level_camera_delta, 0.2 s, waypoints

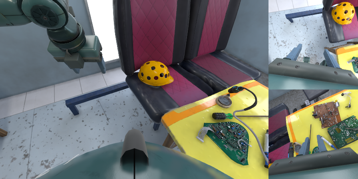R 578 316 249, 54 82 17, 26 2 -96, 26. L -143 246 310, 0 93 36, 100 0 0, 76. Base. Head 0 48. Camera 1163, 0 74 67, 100 0 0

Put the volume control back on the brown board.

R499500500500499500500 L500499500500500500500 B502498516
